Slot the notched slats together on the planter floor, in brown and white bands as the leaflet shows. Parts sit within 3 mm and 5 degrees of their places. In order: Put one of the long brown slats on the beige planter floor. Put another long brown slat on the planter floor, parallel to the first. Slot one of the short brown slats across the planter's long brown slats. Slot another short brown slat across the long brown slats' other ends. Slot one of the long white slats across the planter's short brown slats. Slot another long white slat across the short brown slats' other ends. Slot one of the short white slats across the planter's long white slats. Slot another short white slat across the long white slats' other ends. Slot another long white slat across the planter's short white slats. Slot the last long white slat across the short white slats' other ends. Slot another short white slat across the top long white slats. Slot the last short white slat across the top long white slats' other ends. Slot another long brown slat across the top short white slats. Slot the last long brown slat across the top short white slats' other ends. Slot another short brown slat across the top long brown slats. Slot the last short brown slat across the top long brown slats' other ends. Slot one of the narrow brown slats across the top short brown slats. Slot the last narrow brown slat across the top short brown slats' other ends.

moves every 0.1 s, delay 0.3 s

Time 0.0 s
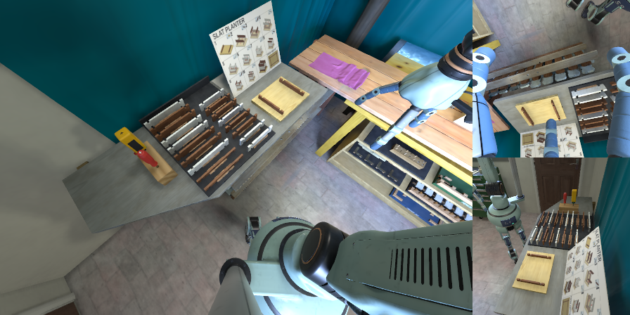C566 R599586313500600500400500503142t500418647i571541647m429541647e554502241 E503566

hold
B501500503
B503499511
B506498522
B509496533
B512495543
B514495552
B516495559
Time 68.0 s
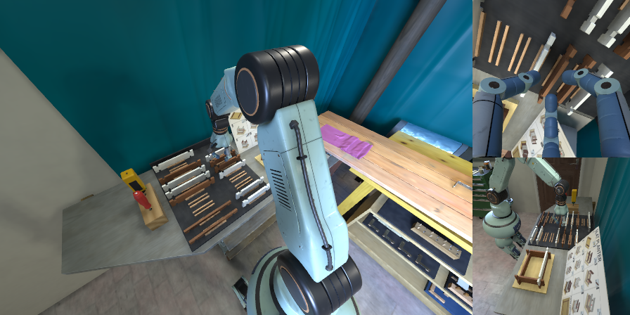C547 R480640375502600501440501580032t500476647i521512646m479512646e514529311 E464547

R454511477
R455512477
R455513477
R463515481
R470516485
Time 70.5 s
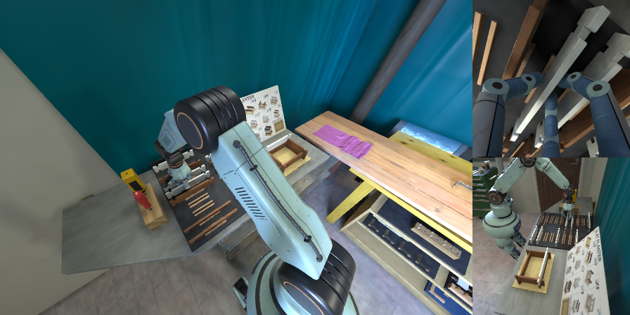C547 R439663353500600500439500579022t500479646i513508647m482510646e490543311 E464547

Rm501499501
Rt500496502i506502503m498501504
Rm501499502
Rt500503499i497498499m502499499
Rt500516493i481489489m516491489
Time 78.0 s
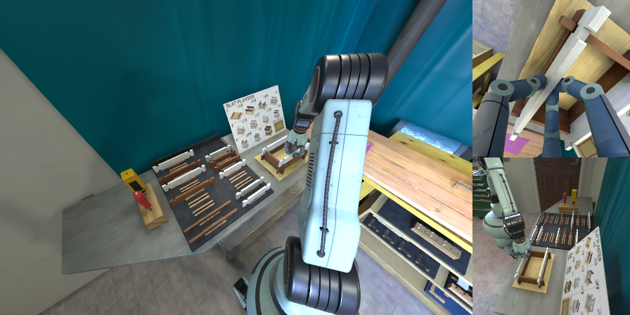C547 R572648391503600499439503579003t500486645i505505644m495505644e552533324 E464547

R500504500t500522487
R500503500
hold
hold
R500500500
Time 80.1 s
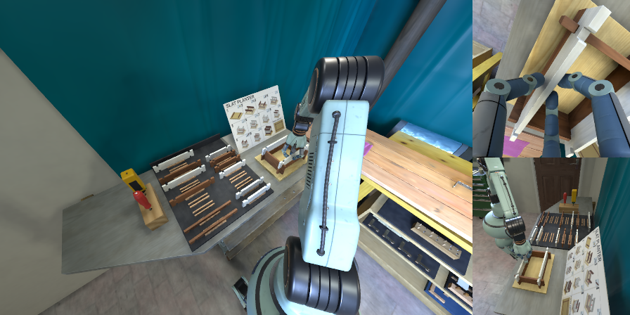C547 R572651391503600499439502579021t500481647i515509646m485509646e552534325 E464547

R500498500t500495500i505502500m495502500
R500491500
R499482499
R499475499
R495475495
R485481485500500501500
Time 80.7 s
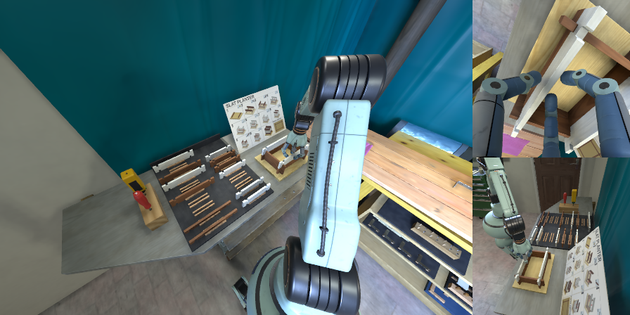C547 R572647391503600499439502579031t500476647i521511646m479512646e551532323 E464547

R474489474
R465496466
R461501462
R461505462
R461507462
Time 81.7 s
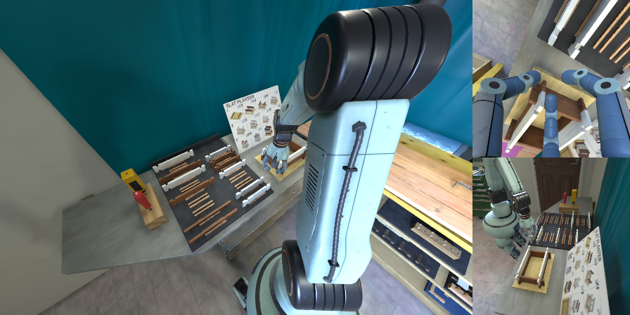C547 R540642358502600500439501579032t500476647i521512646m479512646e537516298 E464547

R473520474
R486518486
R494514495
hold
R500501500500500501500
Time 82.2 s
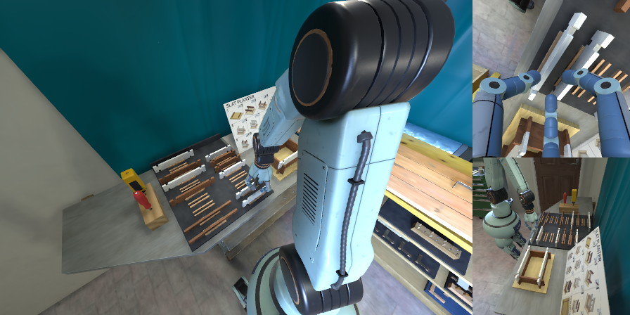C547 R525652343501600500439501579032t500476647i521512646m479512646e532516296 E464547

hold
hold
R500505500
R501510500
R501517499
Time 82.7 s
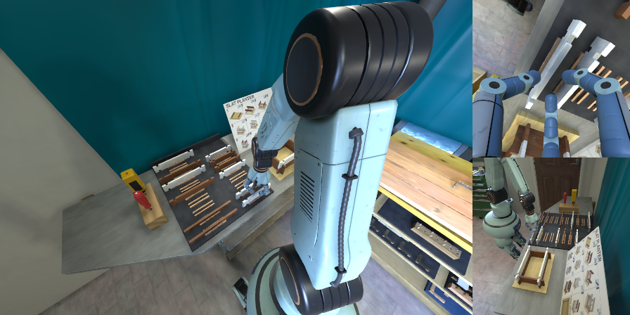C547 R524653343500600500439500579032t500476647i521512646m479512646e532516297 E464547

R500521500500500501500t500504500i496498500m504498500
R500519500
R500512500t500503499i497499499m503499499
R500506499t500510496i487493494m512493494
Rt500504498i495498498m504498498
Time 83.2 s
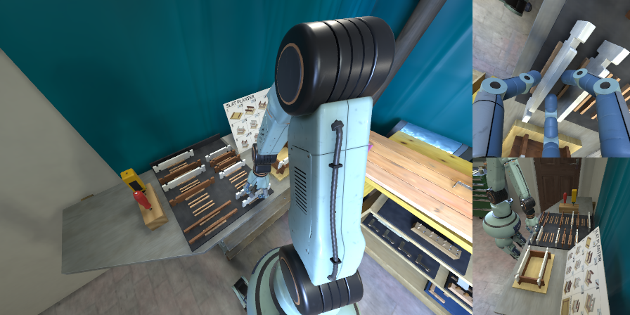C547 R524662342499600499439500579027t500479647i519510647m481511646e530521305 E464547

R500500500t500507497i491495496m509495496
Rt500512494i486491491m514492492
Rt500522487i475485480m525485481
Rt500524484i476484478m524484478
Rt500525484i477484479m523484479
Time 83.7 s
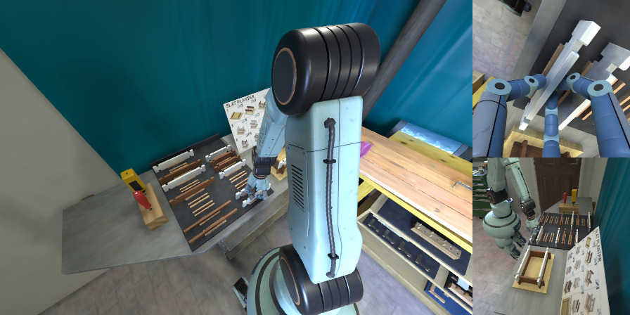C547 R524664342499600500439500579007t500485644i507506642m492506642e530521306 E464547

Rm523484480
hold
hold
R500493500
R500485500500501500500
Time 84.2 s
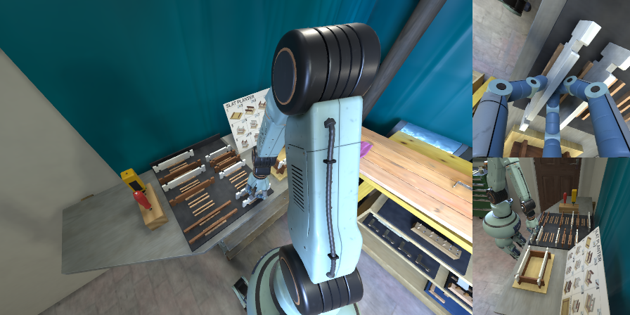C547 R524664342499600500439500579003t500487643i505506641m495506641e530521306 E464547

R502474502500503500500
R504464505500506500500
R510464512500511500500
R517468520500516499500
R522474526499519499500
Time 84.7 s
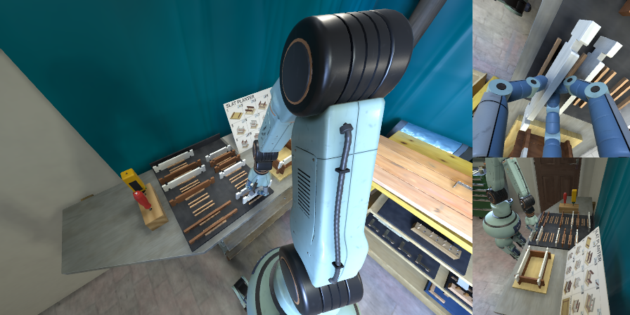C547 R525653343499600500443500582003t500487643i506506641m495506641e532516297 E464547

R525478531499519500500
R526484532500519500500
R527486533500519499500
R527489533500519499500
R528491534500519499500
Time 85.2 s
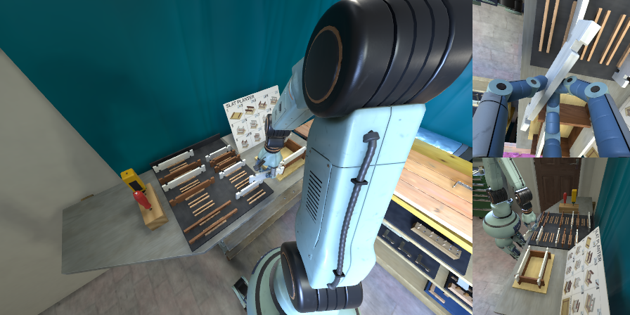C547 R537639358499600500474500597003t500487643i506506641m495506641e537515295 E464547

R528493533500518499500
R528493534501519500500t500524485
R528495534501519500500
R528496534500519499500
R528497534500518499500
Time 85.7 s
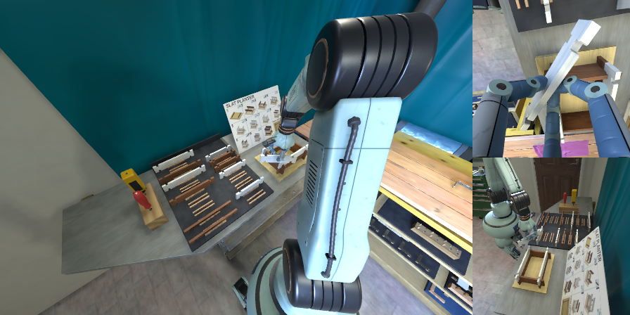C547 R552634377500600499510501599003t500487643i506506641m495506641e542520307 E464547

R528497534500518499500
R528498534501519499500
R528499534501519500500
R529500534501519500500
R528501534500518499500
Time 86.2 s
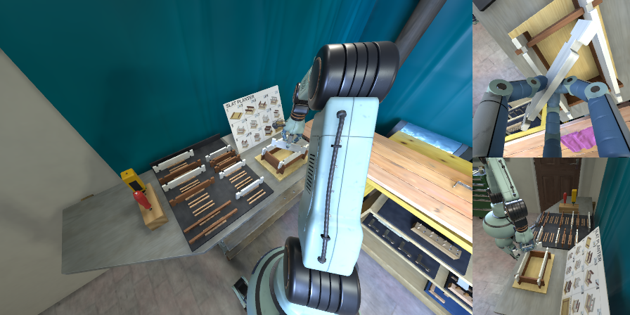C547 R567632396500600499545501589003t500487643i506506641m495506641e549530321 E464547

R528502534500518499500
R526503532501517500500
R520504524501513500500
R513504515501509499500
R505502507
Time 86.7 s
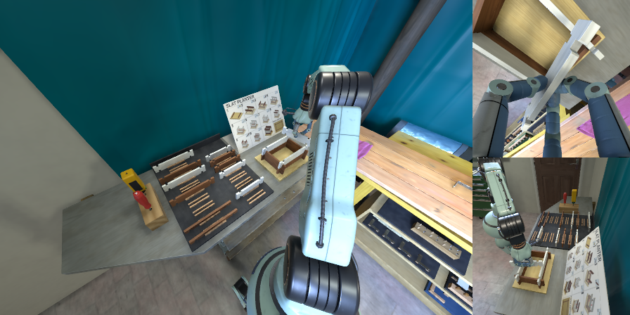C547 R583633415500600498573501568003t500487643i506506641m495506641e559546335 E464547

R501500502
hold
hold
R500506500501502500500
R501511500501504500500
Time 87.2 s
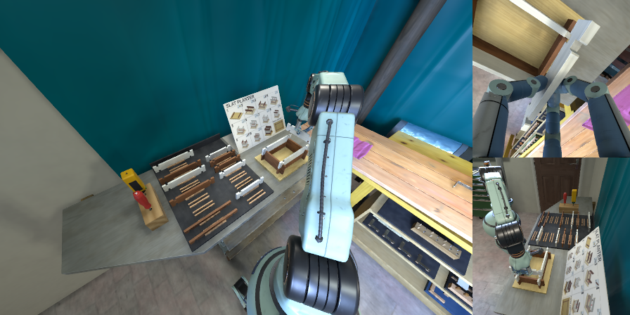C547 R586634419501600499578500562003t500487643i506506641m495506641e561551338 E464547

R501513500501503500500
R500512500500502500500
R500508500
hold
hold
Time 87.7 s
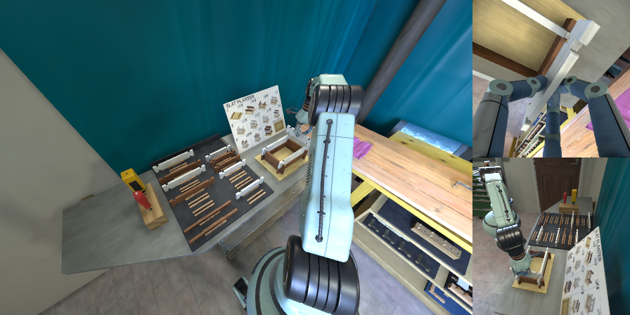C547 R586639419501600500581500559003t500487643i506506641m495506641e561552339 E464547

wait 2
R500501500
R499503500
R499504500
R500505500
R500505500
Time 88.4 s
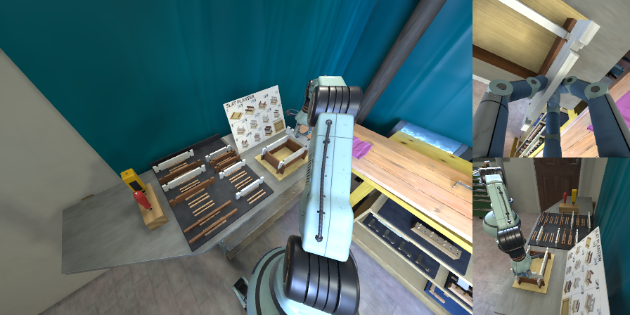C547 R586640419501600500581500559003t500487643i506506641m495506641e561553339 E464547

R500505500
R500505500
R500505500
R500504500
R500504500
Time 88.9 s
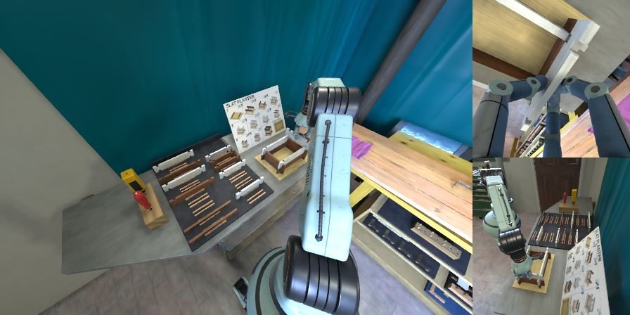C547 R586643419501600500581500559003t500487643i506506641m495506641e561553339 E464547

R500505500
R500505500
R500505500
R500504500
hold
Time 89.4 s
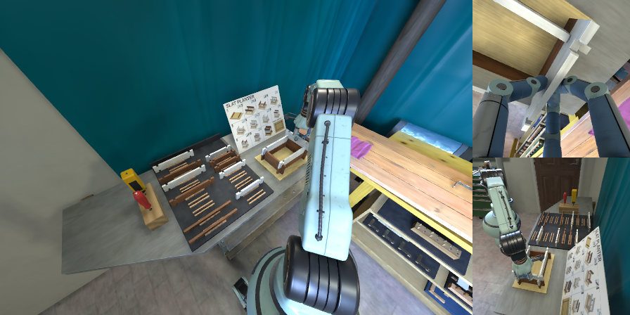C547 R586646419501600500581500559003t500487643i506506641m495506641e562554340 E464547

Ri476484479
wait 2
R500500500
hold
Rm523484479
hold
Rt500515491i485489488m515489488
R500501500t500503499i497498499m503498499
R500502500t500499500i501500500m499500500
Ri501500500m499500500
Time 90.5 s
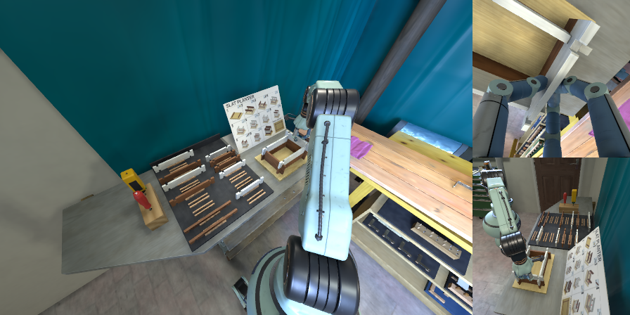C547 R586646419501600500581500559003t500487643i505506641m495506641e562555340 E464547

Rm499500499
hold
Rm501499499
R500497499t500497500i503502500m497501500
R500490499t500496500
R500480500500499500500t500496499i503502499m497502500
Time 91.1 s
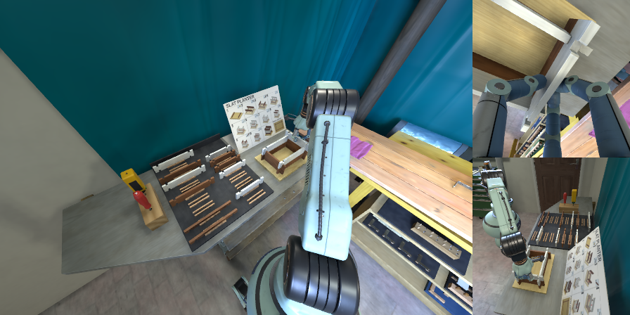C547 R586647419501600500581500559008t500485644i507507642m493508642e562555340 E464547

R500467500500495500500t500498500i505502501m496502501
R496459496500489500500t500498502i507502503m493502503
R489457489500484500500t500497503i508502504m492502504
R480464481500482500500t500497502i507502503m493502503
R472475474500481500500t500497501m495502502
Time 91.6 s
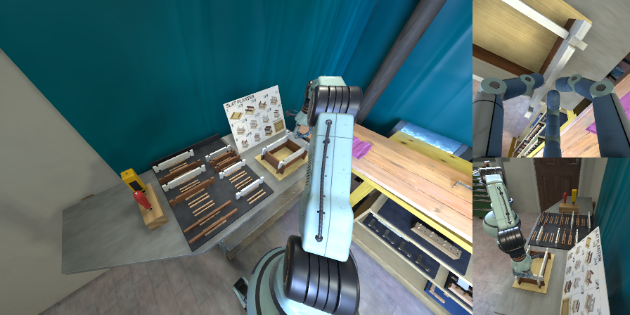C547 R586635419501600500578500563017t500480644i512510642m489510642e561549337 E464547

R468487470499481500500i503501501
R466496468499481500500
R465502467499481500500
R464506466499481500500
R466509468499482501500
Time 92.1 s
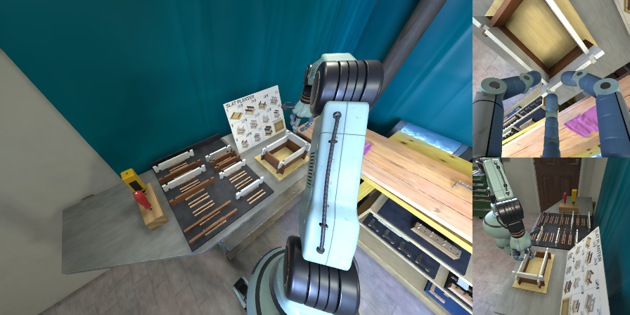C547 R573621406501600501551499586031t500476647i520512646m480512646e551531323 E464547

R466511468499481501500
R466513468500480500500
R466515468500481500500
R466516469499481501500
R467518469499481501500
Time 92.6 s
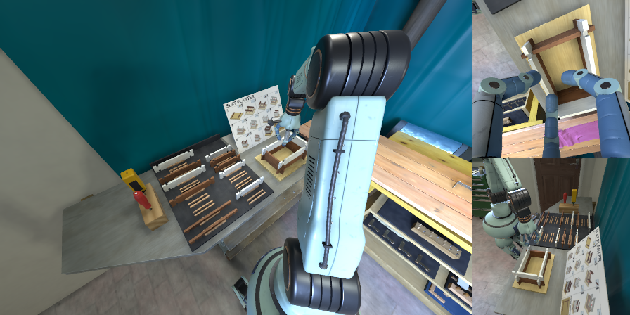C547 R554626387501600501516499599032t500476647i521512646m480512646e542521308 E464547

R468519469499481500500
R468520470499481500500
R468521471500481501500
R469523471500481501500
R471524472499482501500
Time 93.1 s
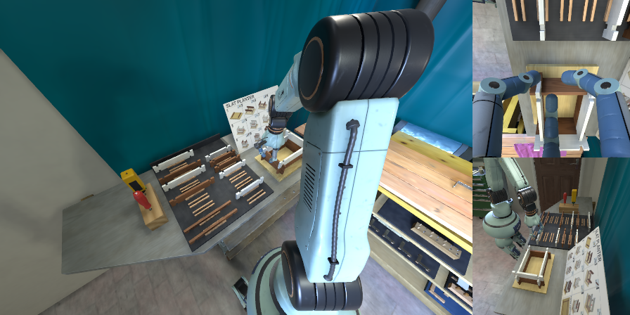C547 R535635369501600500479500598032t500476647i521512646m480512646e535518300 E464547

R473525475499482501500
R478525480500484500500
R488521488500489500500
R496513495500494501500
R499506499500497501500
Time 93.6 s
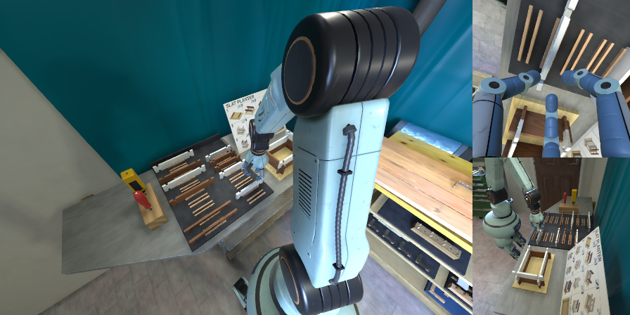C547 R519649354500600500446500584032t500476647i521512646m480512646e530518300 E464547

hold
hold
R500504501
R500509501499501500500
R500516501
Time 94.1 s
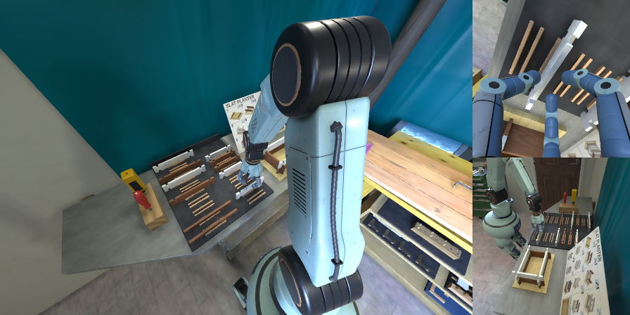C547 R517654352500600500439500579032t500476647i521512646m480512646e529519302 E464547

R500521500t500504500i497498500m503498500
R500518500t500507498i492495497m508495497
R500512500t500503500i497498500m503498500
R500506500t500509496i489494495m510494495
Rt500499500i502501501m497501501
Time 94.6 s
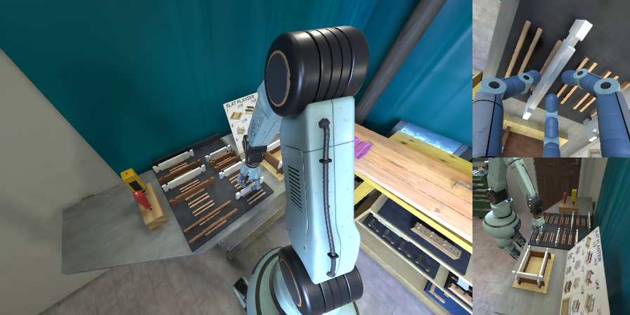C547 R517661352500600499440501580028t500478647i519511646m481512646e527524309 E464547

Rt500506498i493496497m507495497
Rt500495502i505503503m499500503
Rt500501500i498499500m502499500
Rt500512494i485491491m514492491
Rt500526485i470483477m528484477
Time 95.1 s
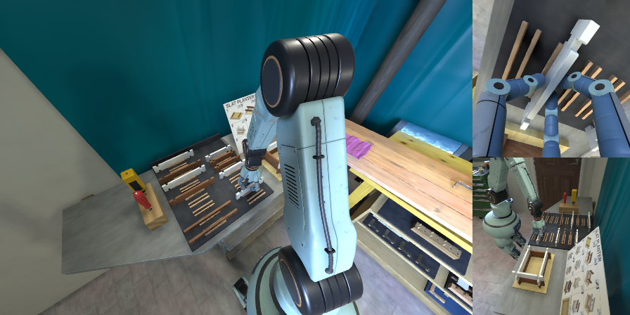C547 R517664352500600499440500580013t500484645i512507644m488507644e526525311 E464547

Rt500526483i471483475m527483475
Rt500526484m524484479
Ri476483478
hold
Rm524483478
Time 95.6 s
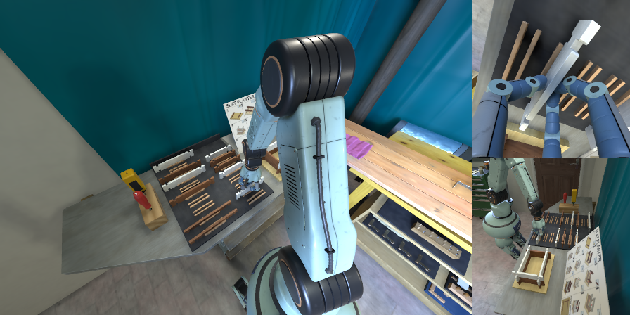C547 R517664352500600499440500580003t500486644i505506641m495506641e526525311 E464547

Rt500524484
hold
R500499500
R500494500
R500487500
R502478502500501500500
R505473505500503500500
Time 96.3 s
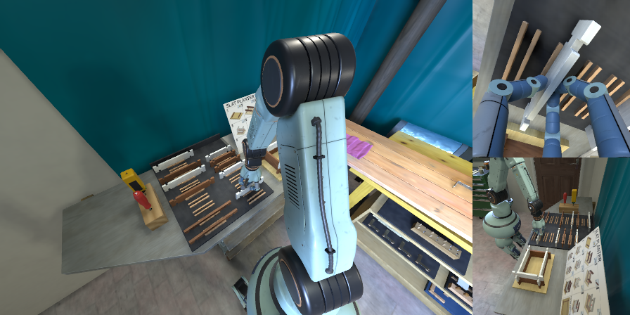C547 R517663352500600499440500580003t500487644i505506642m495506641e527524310 E464547

R507475508500510500500
R509480510500516499500
R510482512500518499500
R511484512499519500500
R512486514500519500500
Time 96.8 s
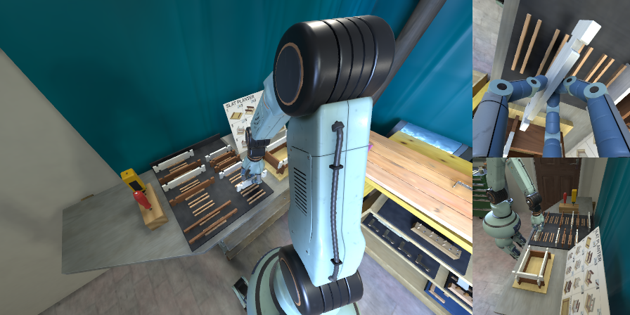C547 R520650356500600500452500588003t500487644i505506642m495506641e530519302 E464547

R513487515500519500500
R513488515500519500500
R514489516500519500500
R514490516500519499500
R514491516500519499500
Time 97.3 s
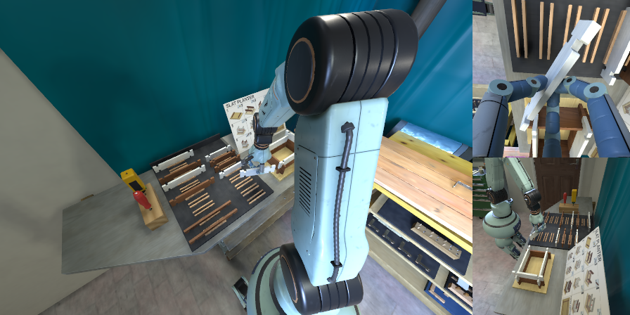C547 R527642363500600500486500599003t500487644i505506642m495506641e533518301 E464547

R515492517500519500500
R515493517500519500500
R514493517501518500500
R514493517501518499500
R515494517500519499500
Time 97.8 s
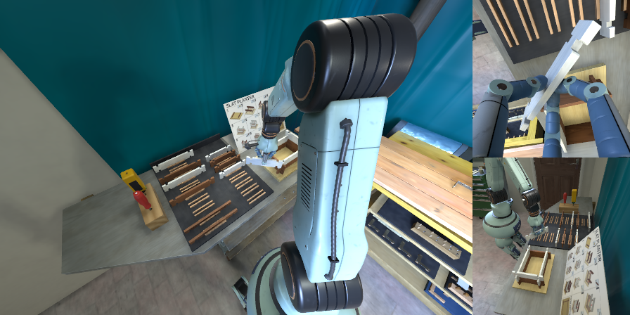C547 R535637373500600499523501597003t500487644i505506642m495506641e536520305 E464547

R515495517500519500500
R516495518500519500500
R516496518500519500500
R515497518501519500500
R515498517501518499500
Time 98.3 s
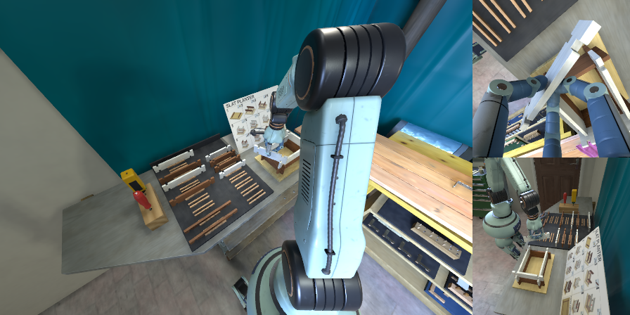C547 R543634383500600499556500583003t500487644i505506642m495506641e539522310 E464547

R513499515500516499500
R510501512500512500500
R506501506500507500500
hold
R499500500501500500500
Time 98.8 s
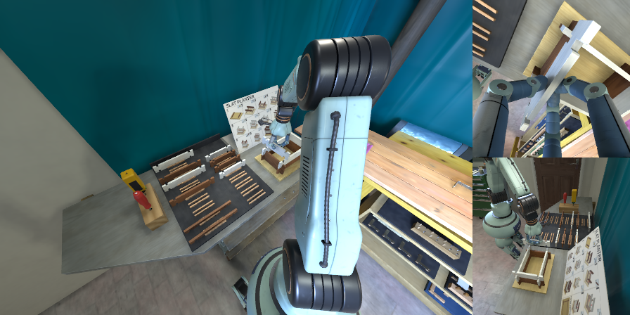C547 R550633391500600500579500561003t500487644i505506642m495506641e542526316 E464547

R499500500
hold
R500501500
R500505500
R500510500501499501500
R500513501
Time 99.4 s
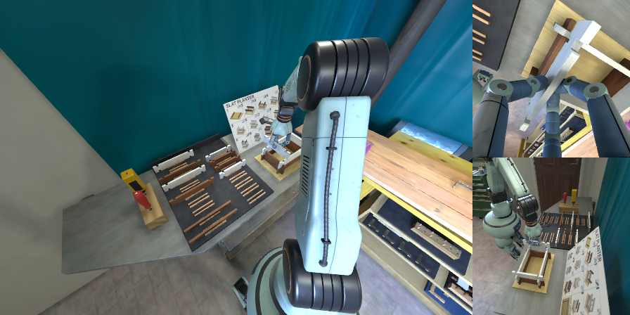C547 R550633392500600500580500560003t500487644i505506642m495506641e542526316 E464547

R501512500
R500507500
R500502500
hold
hold
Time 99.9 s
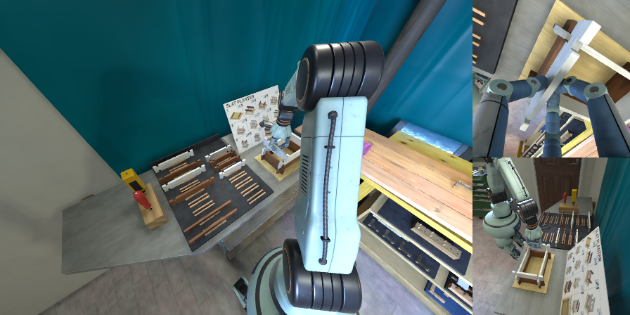C547 R551639392500600501580500561003t500487644i505506642m495506641e542528318 E464547

R500501500
hold
R500503499
R500504499
R500505500
R500505501
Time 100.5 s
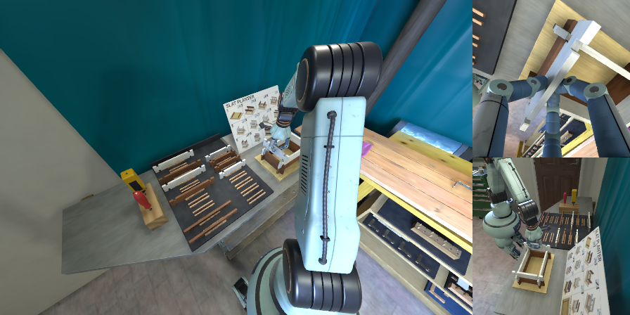C547 R550640392500600501580500561003t500487644i505506642m495506641e542528319 E464547

R500505501
R500504500
R500504499
R500505500
R500506500
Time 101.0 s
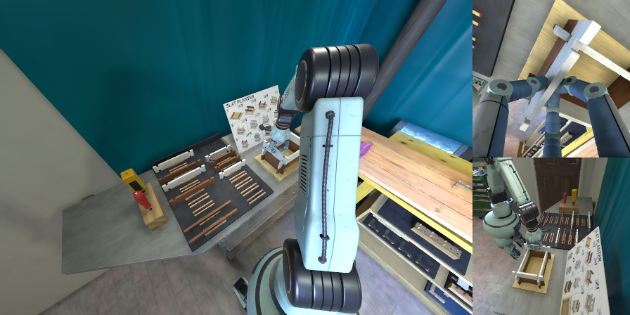C547 R550642392500600501579500561003t500487644i505506642m495506641e543529320 E464547

R500505500
R500505500
R500505500
R500504500
hold
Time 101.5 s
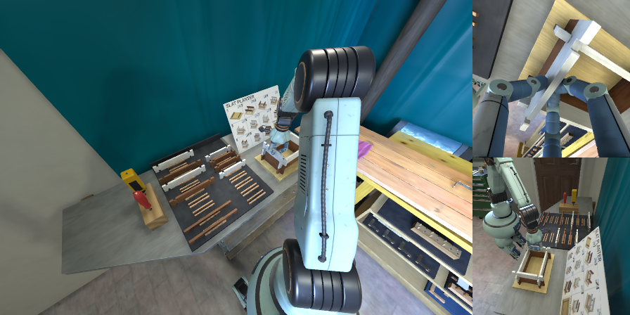C547 R550645392500600501579500561003t500487644i505506642m495506641e543530321 E464547

hold
R500500500
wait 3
Rt500515491i484489487m515489488
R500501500t500503499i497498499m503498499
Rt500498500i502501500m498501500
hold
hold
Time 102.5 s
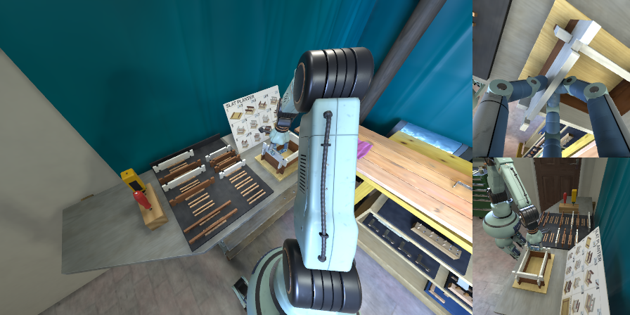C547 R550646392500600501579500561003t500486644i505506642m495506641e543530321 E464547

hold
hold
R500493500t500495501i507503502m493503502
R500485500t500491502i512505504m488504504
R500476499500499500500t500491502i512504504m487504504
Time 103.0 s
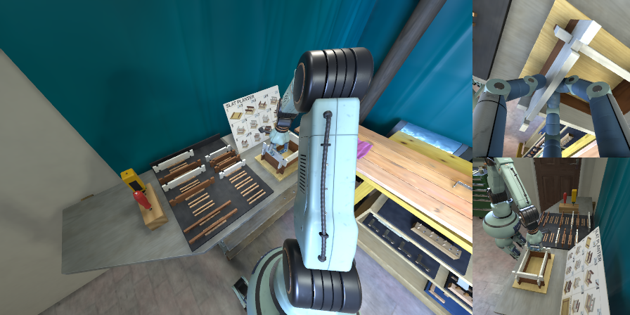C547 R550646392500600501579500561009t500484644i507507642m493507642e543530322 E464547

R498471499500496500500t500496501m492503503
R487475497500492500500
R473484494500488500500
R460491491500485500500
R451496489500483500500
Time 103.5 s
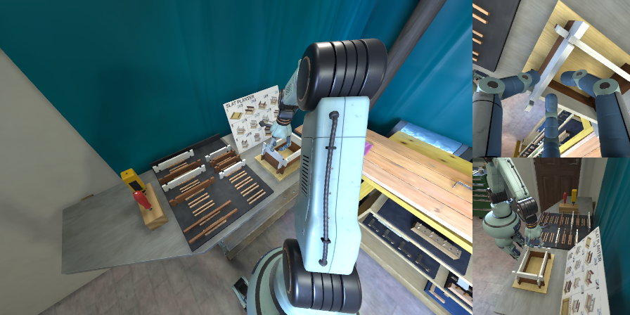C547 R548634391499600501575500566032t500475646i520512646m480512646e541526316 E464547

R448501488499482500500
R447502488499481500500
R447504488500481500500
R448505488500481501500
R447506488499481501500
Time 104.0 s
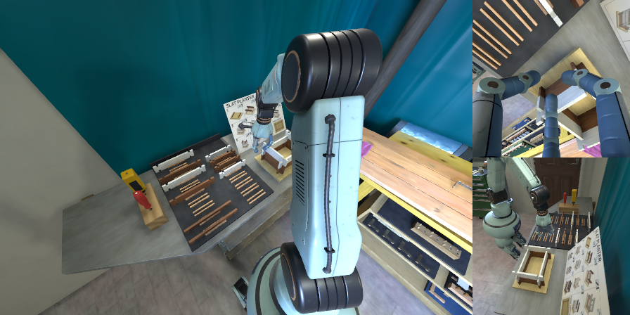C547 R522632385500600501550499586032t500475646i520512646m480512646e532523310 E464547

R448507489499482500500
R448508488500481500500
R449508488500481501500
R449508489500482501500
R449509489500482501500
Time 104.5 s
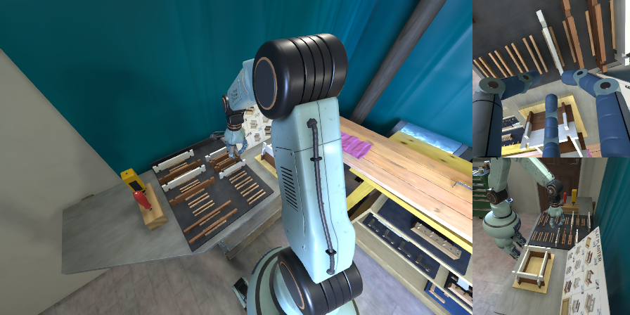C547 R493636377501600500516500599032t500475646i520512646m480512646e521525309 E464547

R448510488500481501500
R448511488500481501500
R448511488500481501500
R449512489499482500500
R449513489499481500500
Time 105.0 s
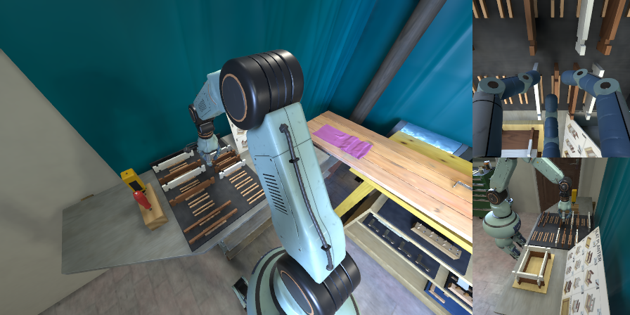C547 R464641370500600500480500598032t500475646i520512646m480512646e508531310 E464547

R450515489500481501500
R457516490500484501500
R465517492500486501500
R480515496500490501500
R492512499500494501500
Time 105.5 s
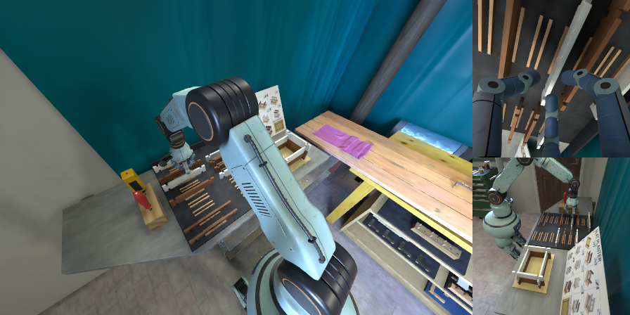C547 R437648363501600499448501585032t500475646i520512646m480512646e493542312 E464547

R498506500
hold
hold
R501500500
R501501500
